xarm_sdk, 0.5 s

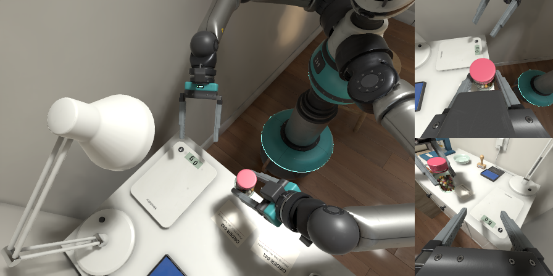R 461 238 133, 14 79 -59, 98 -17 0, 80. L 353 376 135, 47 -53 -71, -74 -67 1, 50. Camera 407 518 691, 5 -44 -90, -100 4 -8
right.set_servo_cartesian([461.2, 238.3, 133.3, 179.7, -53.8, 80.1])
right.set_gripper_position(850)
left.set_servo_cartesian([353.3, 375.6, 135.1, 179.3, -45.0, -47.2])
left.set_gripper_position(533)

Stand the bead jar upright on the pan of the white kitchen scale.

right.set_servo_cartesian([474.6, 272.0, 146.6, 180.3, -64.9, 79.5])
left.set_servo_cartesian([429.2, 358.8, 144.0, 179.3, -44.5, -26.0])
left.set_gripper_position(481)
